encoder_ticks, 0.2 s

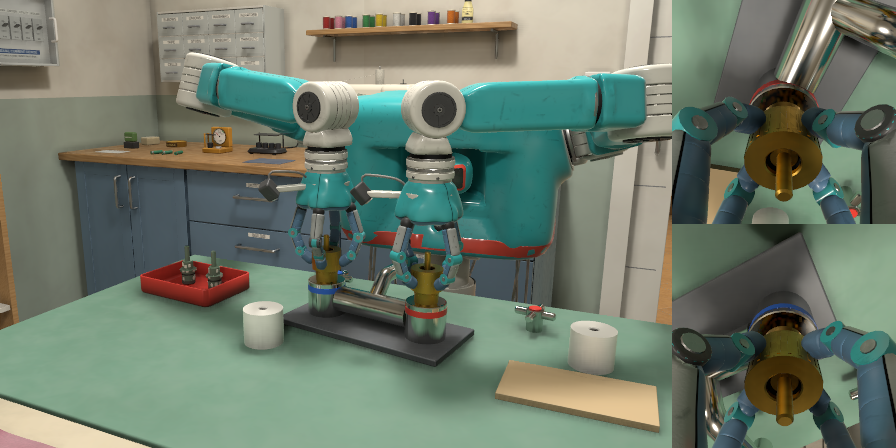R joints 104 41 -84 91 -75 83 66, 476 -87 93, 0 0 -100, -100 -8 0, 34, tips 0 -24 121, 24 0 121, 0 24 122, -24 0 122. L joints 100 34 -79 78 -79 88 -62, 514 69 93, 0 0 -100, -60 -80 0, 34, tips 0 23 122, 24 0 122, 0 -24 122, -24 0 122. Torso joints 338. Base. Camera 1262 230 338, -91 -35 -23, -36 93 0
3227,2510,1090,3086,1194,2997,2793,34,0,-24,121,24,0,121,0,24,122,-24,0,122,3190,2432,1151,2936,1146,3054,1341,34,0,23,122,24,0,122,0,-24,122,-24,0,122,338,0,0,2048

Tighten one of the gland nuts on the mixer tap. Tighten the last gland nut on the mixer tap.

3243,2511,1062,3085,1211,2975,3102,19,0,6,102,-17,0,91,0,-17,90,18,0,89,3177,2428,1168,2936,1131,3067,1030,19,0,-5,105,-15,0,93,0,15,93,15,0,94,340,0,0,2048
